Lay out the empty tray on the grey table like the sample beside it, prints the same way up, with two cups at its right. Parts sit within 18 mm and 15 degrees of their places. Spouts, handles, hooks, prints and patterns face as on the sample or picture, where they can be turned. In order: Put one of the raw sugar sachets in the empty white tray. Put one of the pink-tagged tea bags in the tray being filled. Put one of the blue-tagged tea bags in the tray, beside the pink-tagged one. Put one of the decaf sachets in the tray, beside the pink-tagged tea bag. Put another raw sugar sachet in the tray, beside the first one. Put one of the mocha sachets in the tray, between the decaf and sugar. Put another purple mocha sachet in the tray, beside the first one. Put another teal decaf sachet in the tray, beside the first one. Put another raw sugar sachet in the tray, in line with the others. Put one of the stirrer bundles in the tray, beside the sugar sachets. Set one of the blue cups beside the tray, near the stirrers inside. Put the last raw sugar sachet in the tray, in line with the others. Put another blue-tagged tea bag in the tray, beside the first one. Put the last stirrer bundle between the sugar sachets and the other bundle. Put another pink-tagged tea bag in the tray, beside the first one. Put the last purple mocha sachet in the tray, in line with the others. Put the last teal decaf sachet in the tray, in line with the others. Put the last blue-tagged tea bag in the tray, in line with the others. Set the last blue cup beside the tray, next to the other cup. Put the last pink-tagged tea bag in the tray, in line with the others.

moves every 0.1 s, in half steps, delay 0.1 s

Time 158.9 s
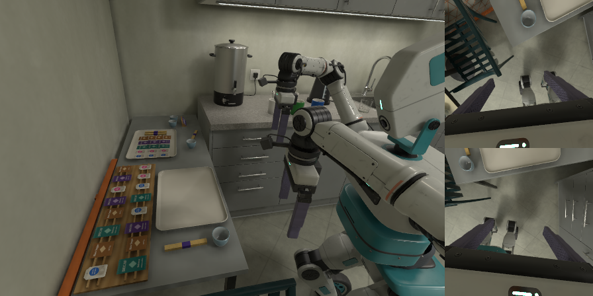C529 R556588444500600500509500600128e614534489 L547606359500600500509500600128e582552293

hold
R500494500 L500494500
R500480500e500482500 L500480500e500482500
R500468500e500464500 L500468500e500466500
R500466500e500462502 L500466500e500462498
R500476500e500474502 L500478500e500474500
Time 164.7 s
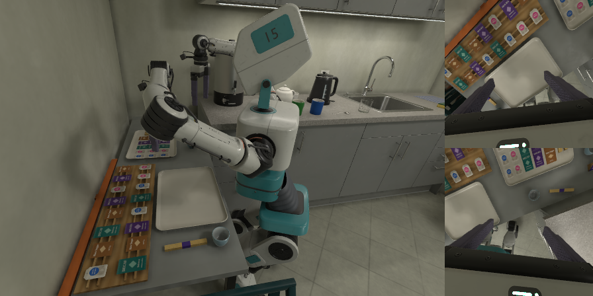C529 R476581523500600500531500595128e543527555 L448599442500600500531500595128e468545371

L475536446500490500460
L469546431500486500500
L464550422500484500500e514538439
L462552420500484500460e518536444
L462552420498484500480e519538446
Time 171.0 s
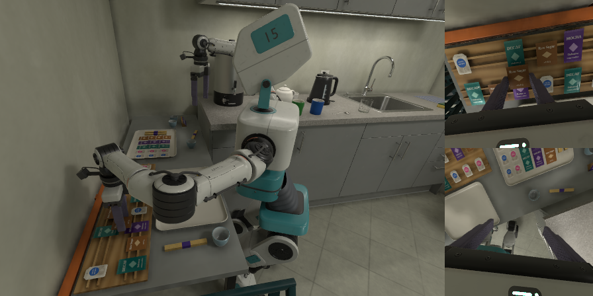C529 R476581523500600500531500595128e543527555 L422650390500600499478501598053e477575339

L539502596
L539500596
L539498596e463478551
L539500596e462476559
L539500596e463480564
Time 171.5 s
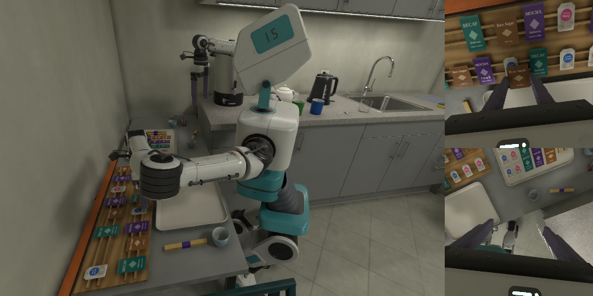C529 R476581523500600500531500595128e543527555 L433649416500600499478501598053e467570351

L539500596e464484568
L539500596e466486574
L537502596e469488579
L536510592e473494579
L533522581e478502574
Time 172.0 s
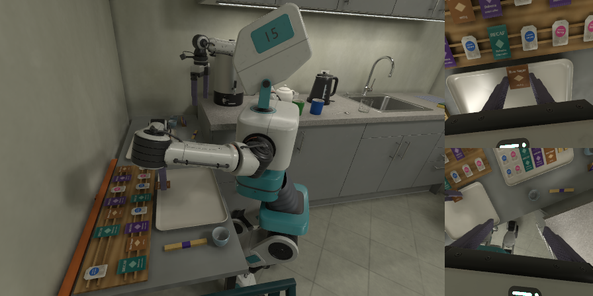C529 R476581523500600500531500595128e543527555 L444650443500600499478501598053e458565372

L521534553e485510550
L509540523
L501532504
L498520500502500500504
hold
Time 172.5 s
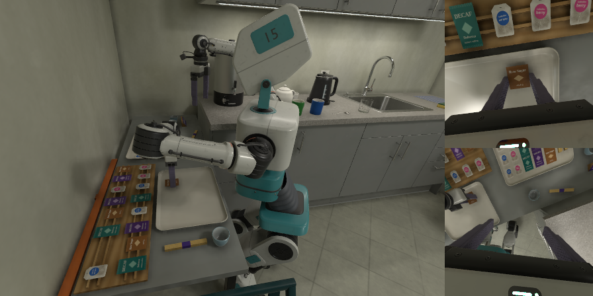C529 R476581523500600500531500595128e543527555 L449658455500600499478501598053e454568384

L498502500
L500500500
hold
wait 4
L498480500
L492462497500500500496
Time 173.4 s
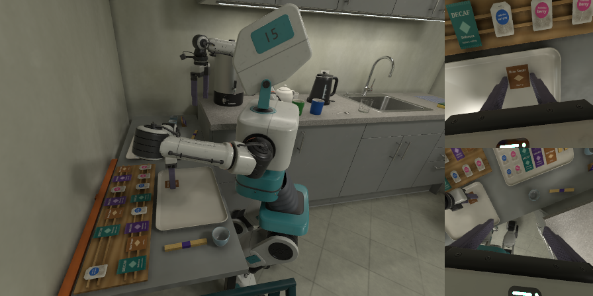C529 R476581523500600500531500595128e543527555 L449659455500600500478500598057e454568384

L467456489
L438462479
L419476473
L407492469
L403500469e496512501
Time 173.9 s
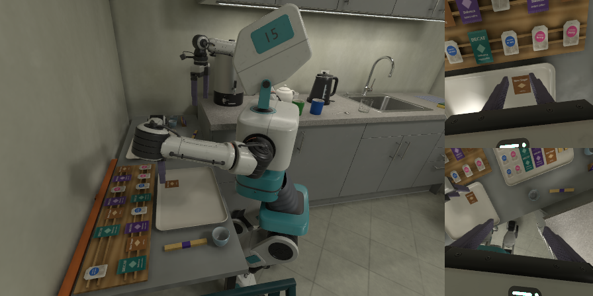C529 R476581523500600500531500595128e543527555 L437649451500600500478500598053e455567380

L403502469e495510507
L405502469e494512513
L405502469
L407500471
L413500474
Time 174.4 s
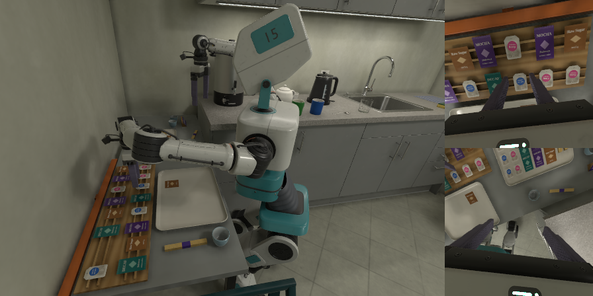C529 R476581523500600500531500595128e543527555 L410650443501600500478500598053e453571382

L434510479
L459516488
L480510495
hold
hold
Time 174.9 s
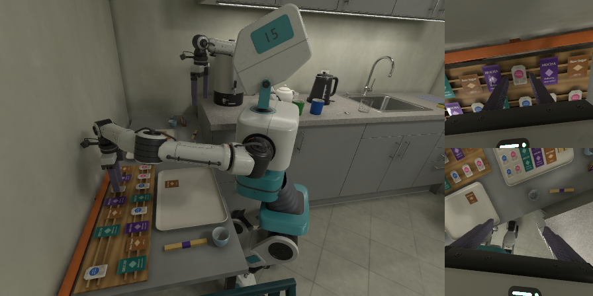C529 R476581523500600500531500595128e543527555 L395652438501600500478500598053e451575389

L500500500
L500502500
L500512502
L500522502
L498524502
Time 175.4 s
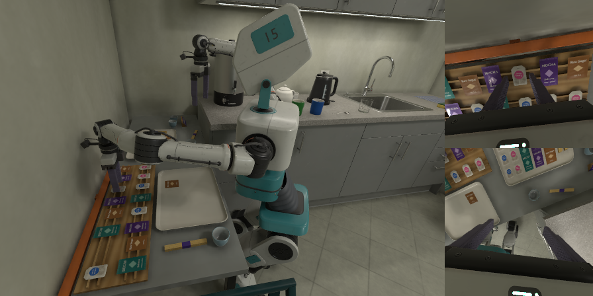C529 R476581523500600500531500595128e543527555 L395653438500600500478500598053e451576389

L500518502
L500510500
L500504500
L500502500500500500483
hold
